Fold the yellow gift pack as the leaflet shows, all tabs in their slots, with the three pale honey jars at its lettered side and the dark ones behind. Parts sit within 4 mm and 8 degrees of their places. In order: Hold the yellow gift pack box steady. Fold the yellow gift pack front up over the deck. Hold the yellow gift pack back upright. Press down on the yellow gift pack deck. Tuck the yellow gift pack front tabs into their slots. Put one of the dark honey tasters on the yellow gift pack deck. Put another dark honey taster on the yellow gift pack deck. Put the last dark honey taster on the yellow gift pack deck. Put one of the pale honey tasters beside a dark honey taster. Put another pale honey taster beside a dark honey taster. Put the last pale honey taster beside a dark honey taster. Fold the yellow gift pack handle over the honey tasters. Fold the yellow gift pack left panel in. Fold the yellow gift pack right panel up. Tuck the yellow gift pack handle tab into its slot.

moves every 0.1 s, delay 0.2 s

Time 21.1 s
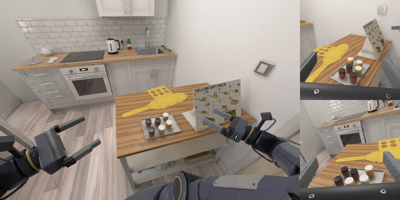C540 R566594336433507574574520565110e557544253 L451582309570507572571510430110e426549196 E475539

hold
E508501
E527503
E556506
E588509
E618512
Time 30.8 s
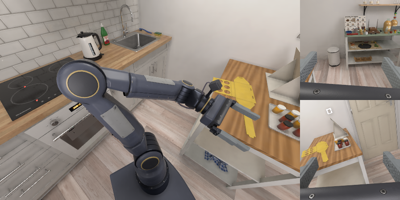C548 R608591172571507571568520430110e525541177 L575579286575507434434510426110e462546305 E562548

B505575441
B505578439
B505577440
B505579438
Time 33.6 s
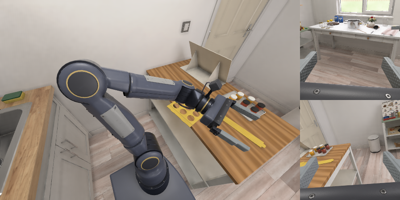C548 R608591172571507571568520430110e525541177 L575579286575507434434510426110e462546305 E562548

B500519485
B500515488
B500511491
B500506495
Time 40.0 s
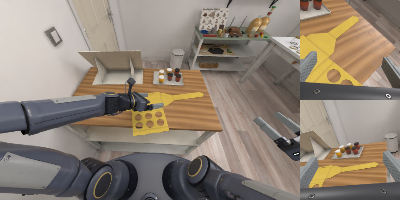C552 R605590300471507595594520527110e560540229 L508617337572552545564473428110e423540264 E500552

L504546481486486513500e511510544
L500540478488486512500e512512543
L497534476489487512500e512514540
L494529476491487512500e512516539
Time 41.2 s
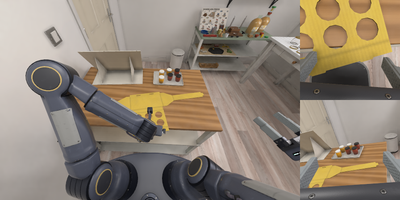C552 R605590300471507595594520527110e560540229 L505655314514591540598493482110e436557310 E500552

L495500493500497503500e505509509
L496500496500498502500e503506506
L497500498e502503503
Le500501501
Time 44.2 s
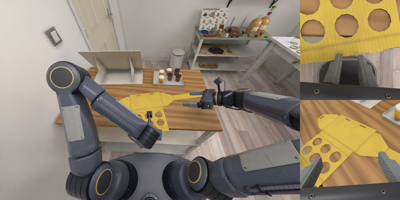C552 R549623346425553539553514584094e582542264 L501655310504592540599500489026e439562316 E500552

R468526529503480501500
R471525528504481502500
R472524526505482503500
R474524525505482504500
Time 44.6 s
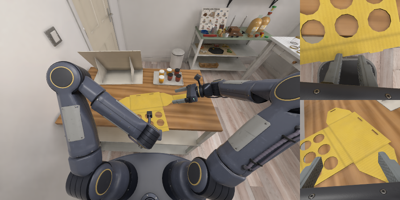C552 R536634359416552517527512596094e585551290 L501655309504592540599500489026e439562316 E500552

R475523524506482505500
R477523523506482506500
R479521521506484506500
R487513512504490503500
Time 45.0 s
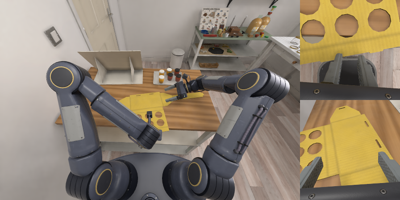C552 R525644370412547497500506600094e583566312 L501655309504591540599500489026e439562316 E500552

R495503503502497501500
L500499498
R500499499
hold
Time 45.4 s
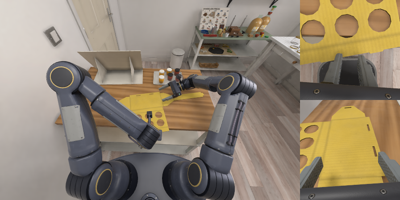C552 R519650376411542485484500599094e580578322 L501655309504592540599500489026e439562316 E500552

hold
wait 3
R498510495 L505510493
R497520492 L510520487
R497524492 L508527488e534517517
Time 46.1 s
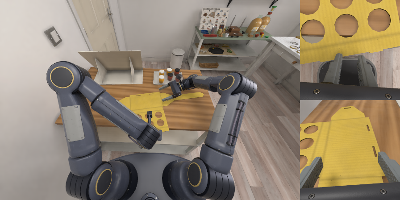C552 R519650376410542486484500599094e581578322 L502655309504592540599500489026e439562316 E500552

R498519495 L502526496e522518515
R499515497 L498520504e508515511
R499513498 L498512508e499510507
R500509499 L498505506
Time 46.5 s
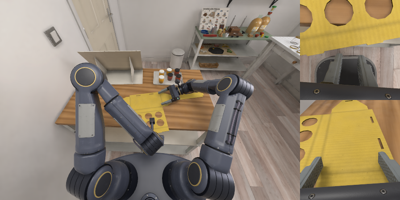C552 R518659373410542486484500599094e581581324 L504665306504592540599500489026e451568322 E500552

L499502502
hold
L500499500
hold
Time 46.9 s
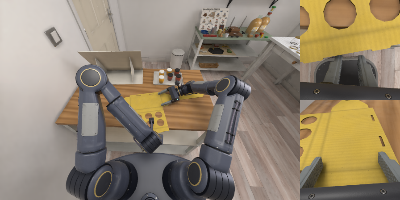C552 R518660374410540486484500599094e582584325 L504669309504592540599500489026e451571325 E500552

L500494501
L500488502
L499474503
L499461505e471477479
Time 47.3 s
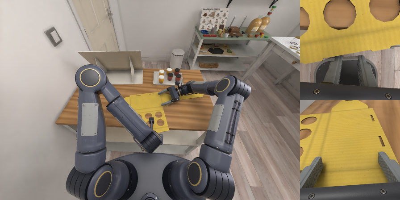C552 R518660374409540486484500599094e582584325 L504668309504592540599500489026e450570324 E500552

L498454509e465478476
L498455513500503501500e464483477
L498456518499508502500e462488478
L497458522497513503500e462495482
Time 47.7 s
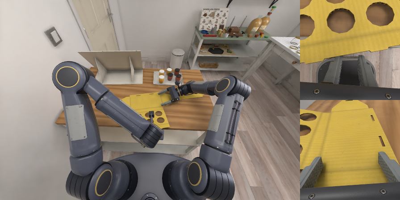C552 R518660374409540486484500599094e582584325 L504654311504592540599500489026e440562317 E500552

L497463527497516503500e466502489
L496465532497517503500e471507495
L495470535497516504500e478511501
L494474538496516504500
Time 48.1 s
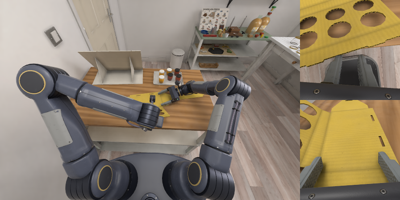C552 R518660374410540486484500599094e582584326 L503637319507593535596503474026e425559309 E500552

L494479541496516504500
L493483543496516503500
L493489543497516503500
L493493544497516504500e501521518
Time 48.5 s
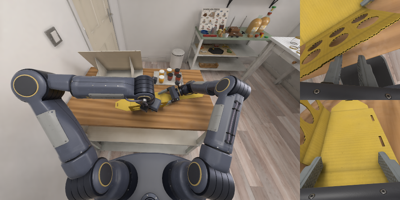C552 R518660374409540486484500599094e582584326 L500626334509596528588506452026e418564311 E500552

L493499544497517504500e505523521
L493504543496517504500e507522520
L493509541496517504500e509521519
L494513538496518504500e511522519
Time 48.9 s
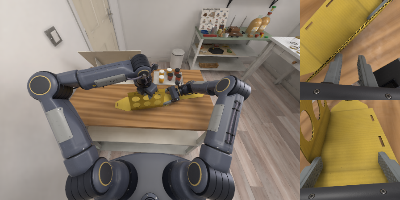C552 R518660374409540486484500599094e582584325 L497622352509597520574507433026e418572318 E500552

L493518537496518504500e513522519
L494521534497518504500e514522518
L495526532497518504500
L495530529497518504500
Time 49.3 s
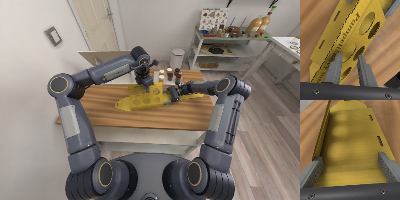C552 R518660374409540486485500599093e582584325 L494628368508599511555505416025e422581325 E500552

L495534526496518504500
L496537522496517504500
L496540517497514504500
L497539511499510503500
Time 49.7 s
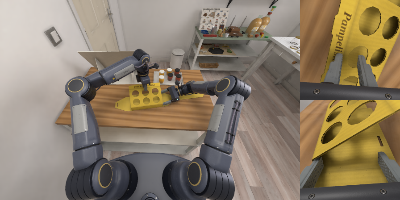C552 R518660374409540486485500599093e582584325 L492640381504600504531502405025e428591332 E500552

L498526506500506501500
L499509502500502500500
hold
hold
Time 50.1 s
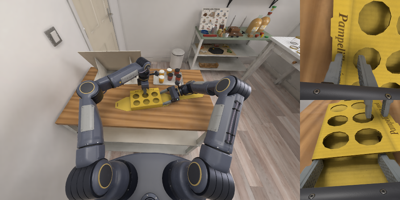C552 R518660374409540486485500599093e582584325 L491655386500600500516500401025e432599335 E500552

hold
L500506500
L500512501
L500514501
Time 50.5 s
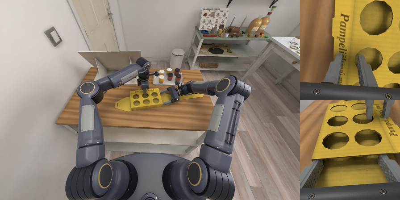C552 R518660374409540486485500599093e582584325 L491655387500600500515500401025e432599335 E500552

L500515501
L500517501
L500519501499500500497
hold
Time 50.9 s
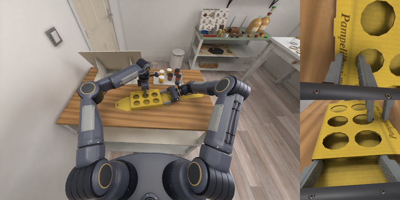C552 R518660374410540486485500599093e582584326 L491657387500600501516501401024e432600336 E500552

hold
hold
L500510499499500500493
hold
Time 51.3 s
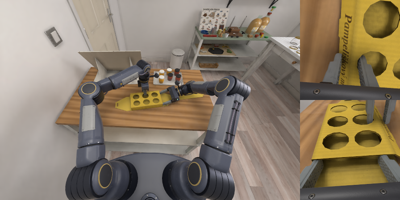C552 R518660374409540486485500599093e582584326 L491659388500600501516501401027e432601336 E500552

hold
hold
hold
hold
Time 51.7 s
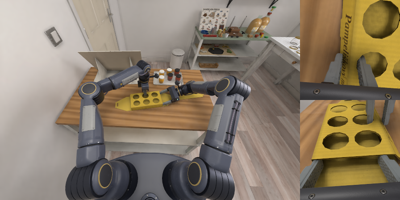C552 R518660374409540486485500599093e582584326 L491660388500600501515501401025e432602336 E500552

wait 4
L499509500499500500510
hold
L499510500
hold
L500510500
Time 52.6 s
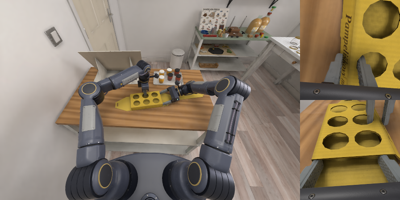C552 R518660374409540486485500599093e582584326 L491660388500600500515501401024e432602336 E500552

L501502498500500499491
hold
L500501498
hold
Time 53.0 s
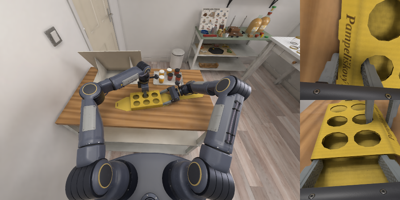C552 R518660374409540486484500599094e582584325 L491662388500600500516500401036e432603336 E500552

L500501499
hold
hold
L500494499500500500511
